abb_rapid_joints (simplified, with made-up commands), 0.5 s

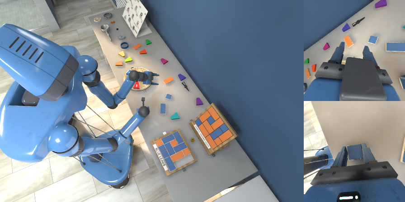R joints -45 20 94 27 -97 127, 374 222 845, -14 49 -86, 96 27 0, 46. L joints 26 4 142 0 -94 -40, 482 408 1013, 71 34 -62, -3 -86 -50, 59. Torso joints 607. Base. Camera 514 -481 2178, -4 51 -86, 100 5 -2
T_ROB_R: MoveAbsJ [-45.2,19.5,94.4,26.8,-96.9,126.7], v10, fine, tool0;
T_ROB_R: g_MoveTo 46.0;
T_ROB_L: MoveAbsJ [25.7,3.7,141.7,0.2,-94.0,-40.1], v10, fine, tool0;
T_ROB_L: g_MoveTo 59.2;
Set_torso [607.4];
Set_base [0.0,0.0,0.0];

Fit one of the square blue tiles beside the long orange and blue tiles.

T_ROB_R: MoveAbsJ [-38.4,20.2,104.7,27.8,-106.3,132.8], v200, fine, tool0;
T_ROB_R: g_MoveTo 35.3;
T_ROB_L: MoveAbsJ [25.6,3.8,141.8,0.1,-94.1,-40.0], v10, fine, tool0;
Set_base [0.0,0.1,0.0];
